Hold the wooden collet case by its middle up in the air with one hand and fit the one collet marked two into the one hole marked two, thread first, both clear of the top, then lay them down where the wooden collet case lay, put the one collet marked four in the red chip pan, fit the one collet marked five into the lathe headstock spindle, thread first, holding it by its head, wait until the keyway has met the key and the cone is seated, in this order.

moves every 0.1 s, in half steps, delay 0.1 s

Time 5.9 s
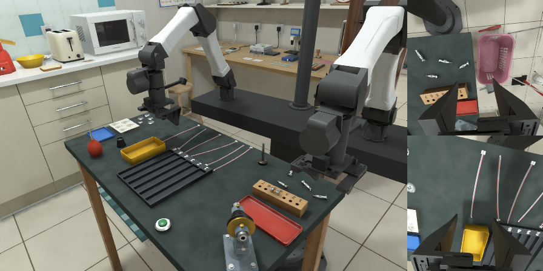C529 R462613483500600499573499432075 L571613380499600500572501431075

hold
L492488500499498504500
L479470498496494509492
L462454493491488518500
L445444492487482525500
L442452497486478531500
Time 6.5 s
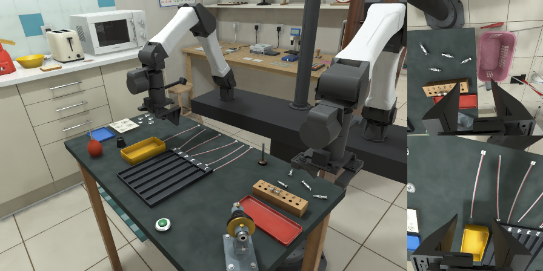C529 R462613483500600499573499432075 L566608380491600496577504436067

L447470502488476531493
L454486505490474531500
L456494507490472531500
L458494504488472531500
L457492500487474529493
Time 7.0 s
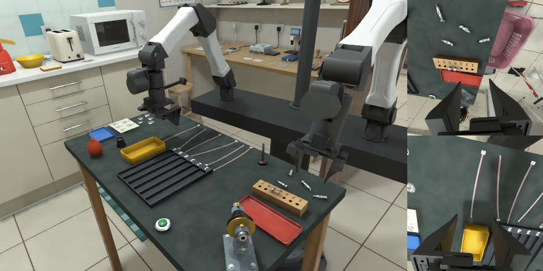C529 R462613483500600499573499432075 L554604380469594482587519454060

L455492499485474529500
L457492500486472531500
L459492500486472531500
L459490500488472531493
L457490498488472531500
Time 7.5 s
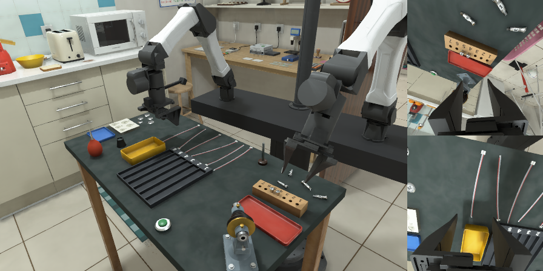C529 R462613483500600499573499432075 L544604379454581464588538472046

L459492500488474531500
L459498500487474529500
L462506501487472527492
L462506501487472527500
L462504501489472529500
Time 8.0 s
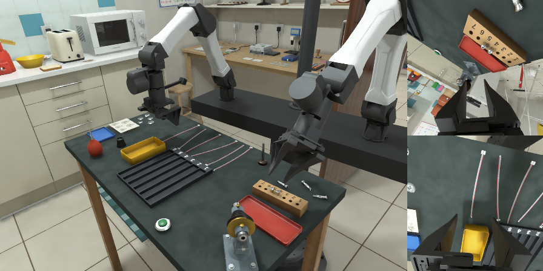C529 R462613483500600499573499432075 L534604379446564445581556486038

L462506501489472529500
L464508503489472527493
L464510505489472527500
L462506501489472527500
L461502500489474529500
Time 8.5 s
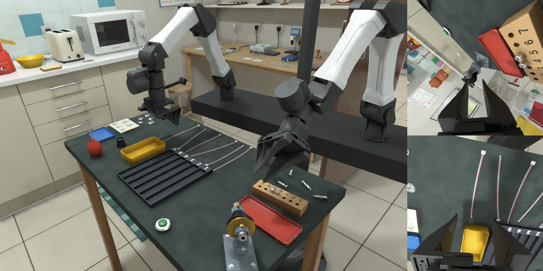C529 R462613483500600499573499432075 L524603379448544426567575497031

L459492498487474529495
L457490498486472531500
L455492501486472531500
L457496498488474531500
L458498496488476531500
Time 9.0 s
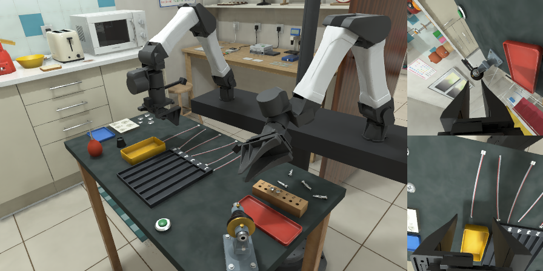C529 R462613483500600499573499432075 L515602379458523412547589501026

L469506486491478526500
L481518475493482518500
L490522471496488511500
L491522477497496505500
L498516482
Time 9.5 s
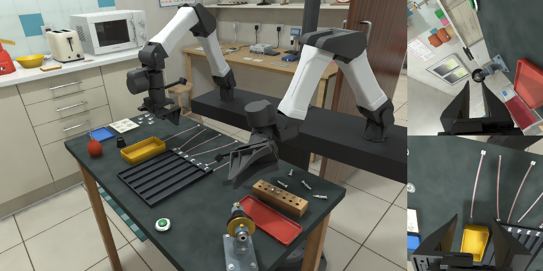C529 R462613483500600499573499432075 L510605374467513407534594501026

L500510488500500500500
L498504492
hold
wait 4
L495506483501500504489
L494508469501500506500
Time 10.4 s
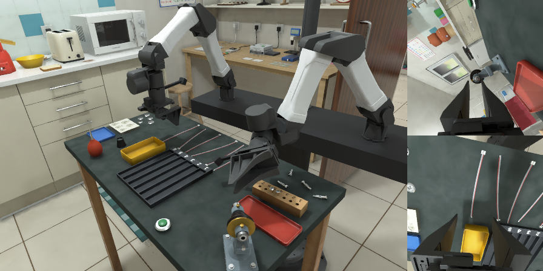C529 R462613483500600499573499432075 L510605373467513407534594501026

L495508462502498508500
L495506464502498508500
L495504466
L496504468501500506500
L498504472499500506500
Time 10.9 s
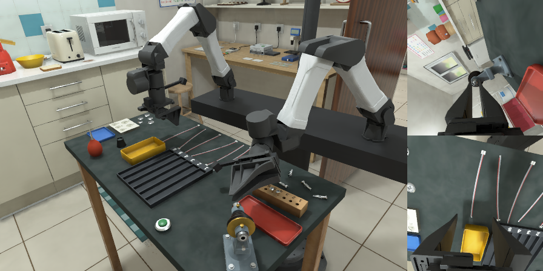C529 R462613483500600499573499432075 L510606365467513406530595502015

L498504478499500506500
L499504486
hold
hold
L497502496500500502500
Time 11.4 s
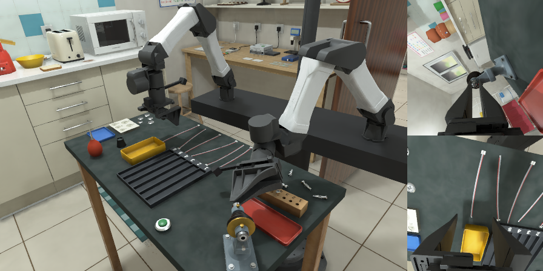C529 R462613483500600499573499432075 L510607362467512406528596502015

hold
hold
hold
hold
hold
L499498496500498502500
L501496496498498502500
L503496495498496502500
hold
L503498495
L501498496
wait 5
L499498494
L498498490500502500500
L496498491
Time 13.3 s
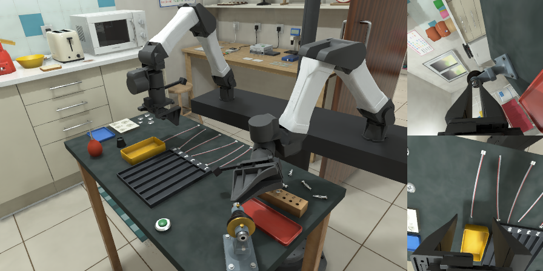C529 R462613483500600499573499432075 L510606361468511406527596502015

L498498490
L498496490
L500498490500502500500
hold
L499500494
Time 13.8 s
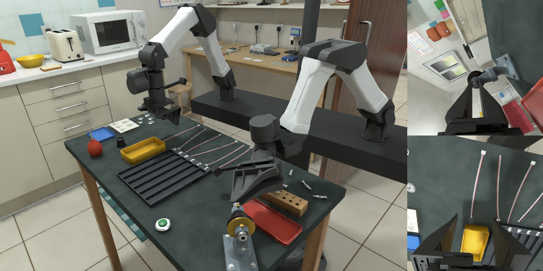C529 R462613483500600499573499432075 L510606360467511406527596502015

L500500492
hold
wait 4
L501498494500500500496
hold
L500498492498500500497
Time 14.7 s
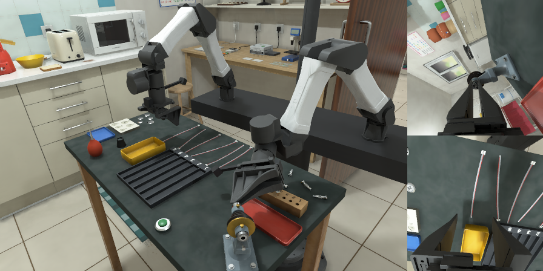C529 R462613483500600499573499432075 L510606360466511407527596502012

hold
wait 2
L501500504
L500502512500500500500
L503504514
L503504514
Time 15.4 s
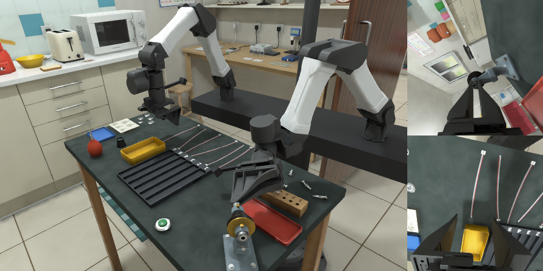C529 R462613483500600499573499432075 L509606361466511407527596502011

L502504512
L504504509
L504504507500500500500
hold
hold
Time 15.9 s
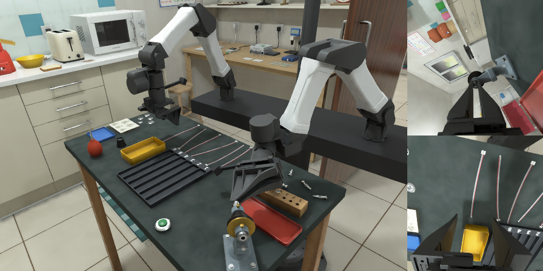C529 R462613483500600499573499432075 L509606362466511407527596501011

hold
hold
hold
L503504505500500498508
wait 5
L505494497500502502500
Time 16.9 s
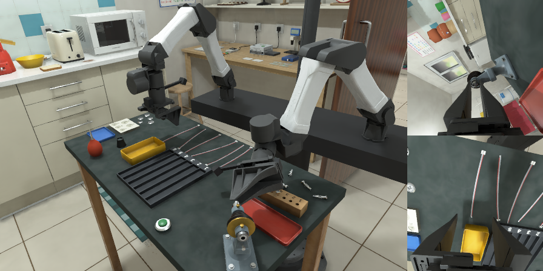C529 R462613483500600499573499432075 L510606362466511407527596501019

L508488490500504502500
L506486491500506502500
L506482489501504504500
hold
L505484493500502502500
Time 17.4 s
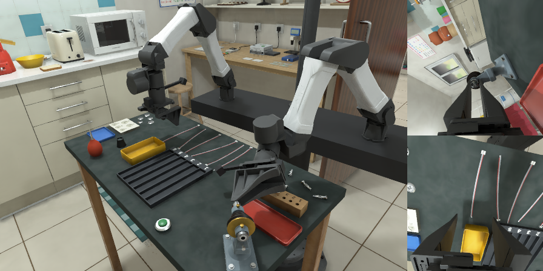C529 R462613483500600499573499432075 L511606361463512408527596501019

hold
L502488498
hold
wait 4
L502490498498500502496
hold
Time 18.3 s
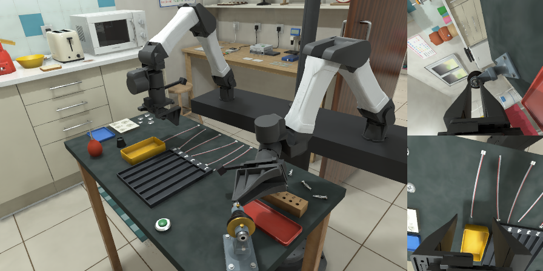C529 R462613483500600499573499432075 L511606361462512408527596501018

L500490498498502502496
hold
L500490500500500502497
hold
hold
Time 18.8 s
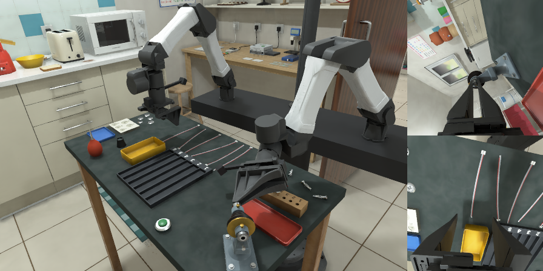C529 R462613483500600499573499432075 L511605361462512408527596501011

hold
L500492508500500498500
L499492516499502494500
L501492516
L501494516499500496500
L502504512500498500500
L502512512503498504500
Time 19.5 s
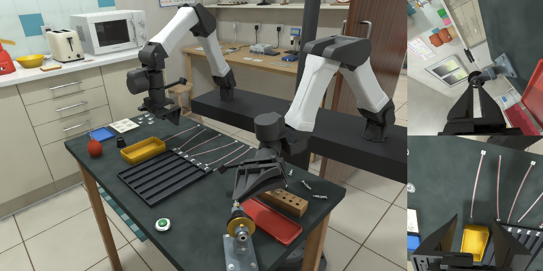C529 R462613483500600499573499432075 L510605363461513409529596501011

L504512509
L504512509500500502500
L504502507
L503492505499500496500
L503490504
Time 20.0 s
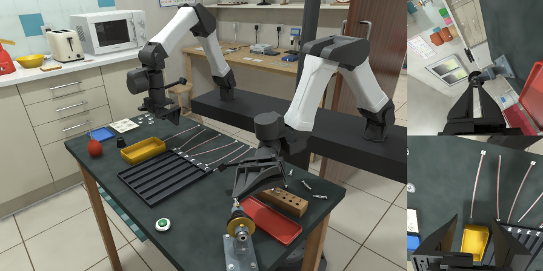C529 R462613483500600499573499432075 L510606365461512409527596501011

hold
hold
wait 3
R501478496498498500500 L502488508498500502500
R502458491496496501500 L500486512499500504500
R508442480493492504500 L500484520
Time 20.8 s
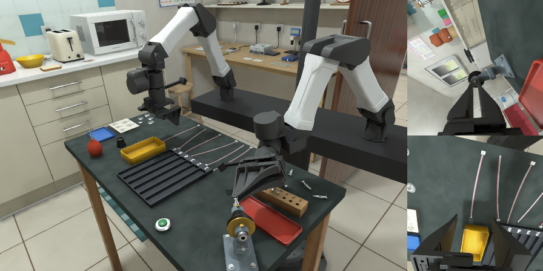C529 R463611483501600500573499432075 L510606366461513409528596501011

R520440466487486505500 L502486530499498504500
R537454448482478502500 L505488538503500504500
R553472437480470500492 L512488540509502502500
R559486429478466500500 L522480528519504502500
R561490425474464501500 L532474516527506503500
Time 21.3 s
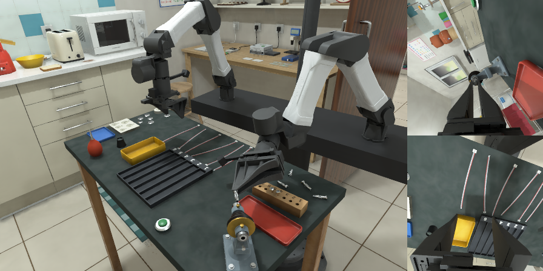C529 R471603472502599490583493445067 L512605373460517410528596505011

R563494424475464499500 L535474513533510504500
R564498422477464498500 L540478508537512501500
R563498418477464498500 L546482505541512500500
R561500417475464499500 L546482507541512500500
R561500415475462499500 L542476506541512500500
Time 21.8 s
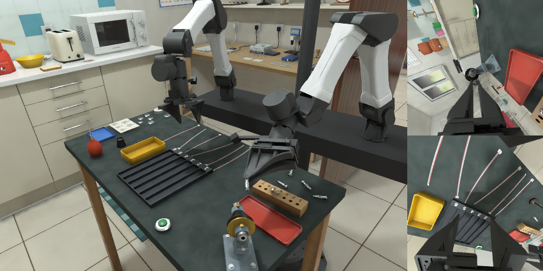C529 R486602454508596471595484474067 L520600375452541423529591530011

R563502418478462500500 L536470505539512502500
R563502418478462500500 L536466505539512502500
R564502420477464498495 L536462505538512505500
R564502420477464498500 L535460503535512503500
R566500420477464498500 L535462501535512503500
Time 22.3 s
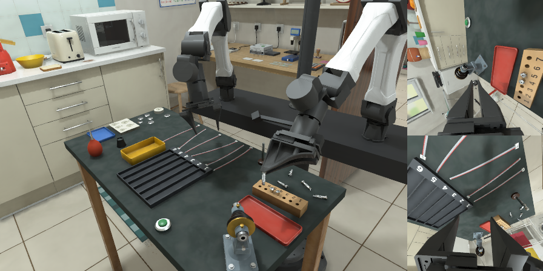C529 R501602435519589458598482507062 L530596377445564446535576556011

R568500421475464499500 L537462503537512503500
R570502421475464499500 L538464505537512503500
R570502421477462498500 L536472505537512503500
R568502419477462498500 L534478508539512500500
R564500422477464498500 L534478506539512500500
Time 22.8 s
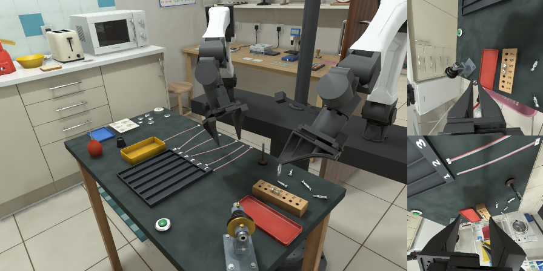C529 R517602417534579449591486538062 L540591379442578476541554574011

R566502422476462501500 L536476505541514500500
R571504425478462500500 L536478505539512500500
R570506431479464498500 L534478506535510501500
R563512439481468498500 L525480503527508503500
R553524447484474499500 L516482501519506502500
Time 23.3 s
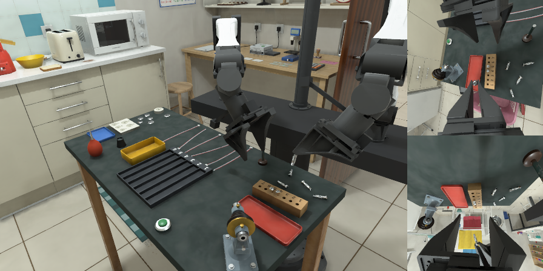C529 R532601399549569447576496565062 L549586381441581507549529582011

R534546467492482500500 L508490498511504502500
R520562486
R511556496502494500500
R504542499
R504528499
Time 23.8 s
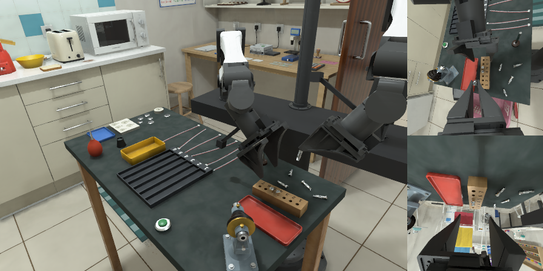C529 R537610393554566449569499572062 L550585381441580513551524583011

R506520501
hold
hold
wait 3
R511520496502498498500
R518526486500498498500
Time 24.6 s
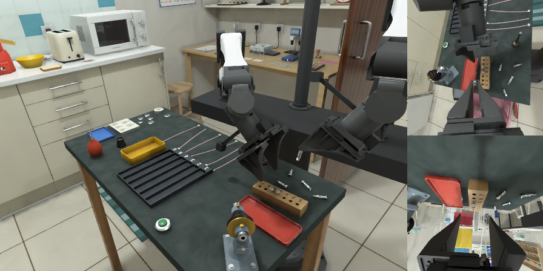C529 R537611393554566448569500572062 L550585381441580513551524583011

R526536478497498496500
R533540473495496497500
R533542473
R528540474496498499500
R520540480
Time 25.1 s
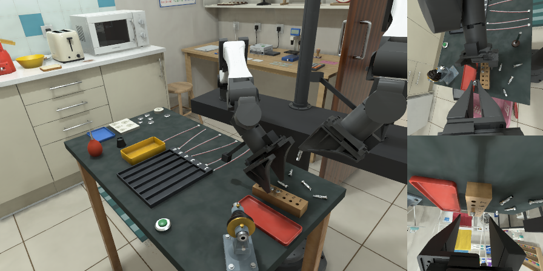C529 R543619388556564448568501574062 L550585381441580513551524583011

R515540483
R512536487
R511530492
R507522496
hold
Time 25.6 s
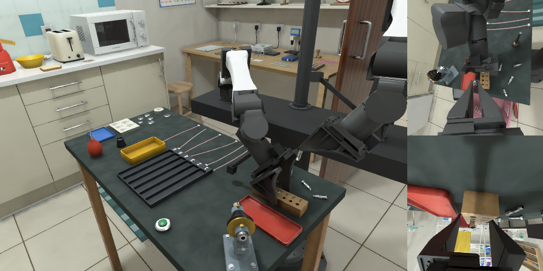C529 R545625386556564447568501574062 L550585381441580513551524583011

hold
hold
R504514499502502500491
hold
hold
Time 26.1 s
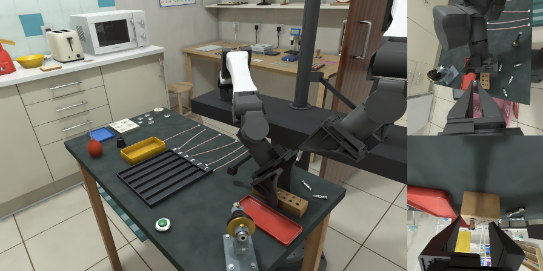C529 R545625385556563447568501573053 L550585381441580513551524583011

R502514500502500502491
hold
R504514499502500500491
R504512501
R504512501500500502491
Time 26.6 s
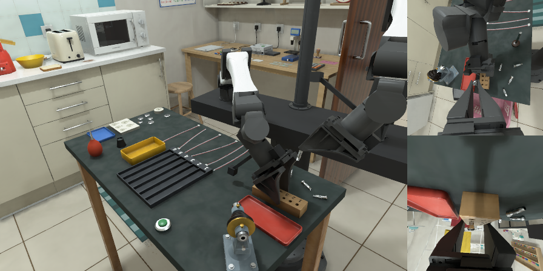C529 R545625385557563447568501573039 L550585381441580513551524583011

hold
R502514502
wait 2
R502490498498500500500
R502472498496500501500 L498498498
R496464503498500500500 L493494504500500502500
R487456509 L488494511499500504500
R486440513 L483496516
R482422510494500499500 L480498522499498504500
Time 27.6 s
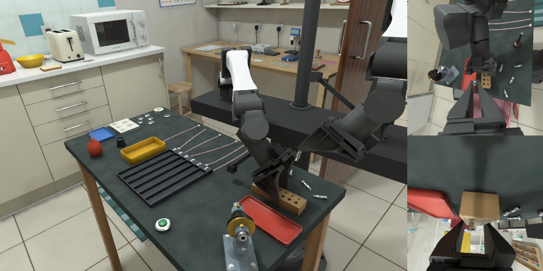C529 R544623388556565449568499573040 L549585383440579513550524583011

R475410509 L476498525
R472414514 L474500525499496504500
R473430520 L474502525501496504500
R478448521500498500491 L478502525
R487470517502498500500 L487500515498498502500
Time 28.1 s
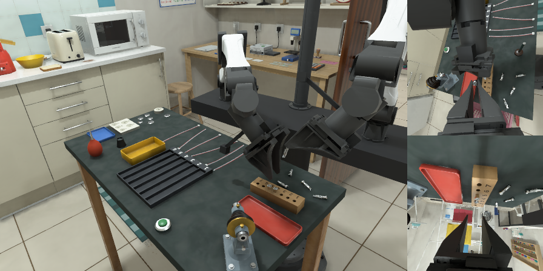C529 R538607391556563446568502573028 L543586388438578513548524585011

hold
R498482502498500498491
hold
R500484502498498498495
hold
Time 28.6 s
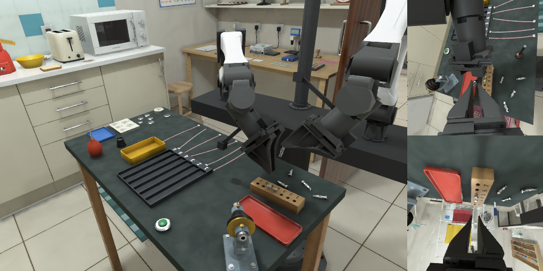C529 R538607392556564447568500573005 L542586389438577512547524585011

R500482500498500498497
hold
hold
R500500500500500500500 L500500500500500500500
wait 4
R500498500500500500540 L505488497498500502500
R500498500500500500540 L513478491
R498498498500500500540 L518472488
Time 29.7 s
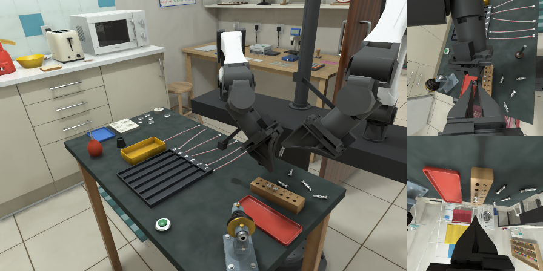C529 R538607392556564448568500573011 L543586389438577512547525585011

R498498500500500500540 L521468482498498502500
L519470482499498504500
R502502500 L514474487499500504500
R508520500502500500500
R510540498
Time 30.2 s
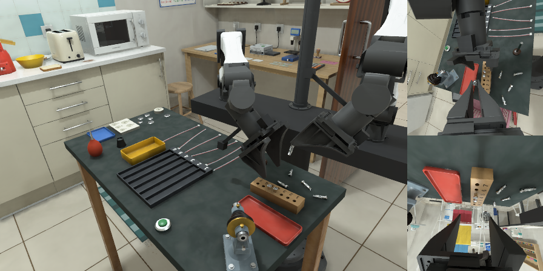C529 R539608392557564448568500574062 L547583386438578512546523586011

R516558497504500499500
R522570496
R523568493504500501500
R520560490502500502500
R516554491
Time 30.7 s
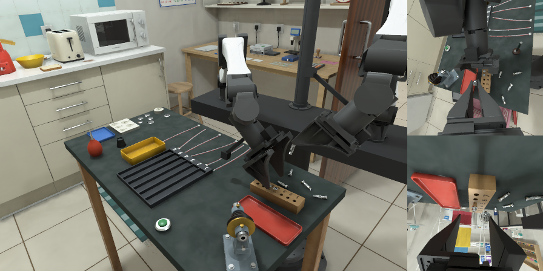C529 R542617390557563447568500574062 L547583386438578512546523585011

R514550489
R510538488500502500500
R508526488
hold
hold
